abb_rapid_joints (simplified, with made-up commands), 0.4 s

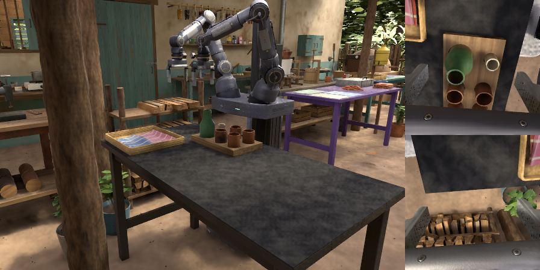R joints 19 5 18 114 -24 63 -78, 363 -269 311, 0 0 -100, 100 -2 0, 110. L joints -31 31 12 101 -23 65 -36, 368 -14 312, 0 0 -100, -100 2 0, 110. Torso joints 589. Base. Camera 1391 1254 480, -60 -75 -27, -78 63 -1
T_ROB_R: MoveAbsJ [18.5,5.3,18.4,113.7,-24.2,63.3,-77.9], v10, fine, tool0;
T_ROB_R: g_MoveTo 109.9;
T_ROB_L: MoveAbsJ [-31.5,30.7,12.2,100.6,-23.1,65.5,-35.5], v10, fine, tool0;
T_ROB_L: g_MoveTo 109.9;
Set_torso [589.1];
Set_base [0.0,0.0,0.0];

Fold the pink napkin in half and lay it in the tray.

T_ROB_R: MoveAbsJ [18.5,5.5,18.4,113.5,-24.3,63.2,-77.8], v10, fine, tool0;
T_ROB_L: MoveAbsJ [-31.5,30.9,12.2,100.3,-23.2,65.5,-35.6], v10, fine, tool0;
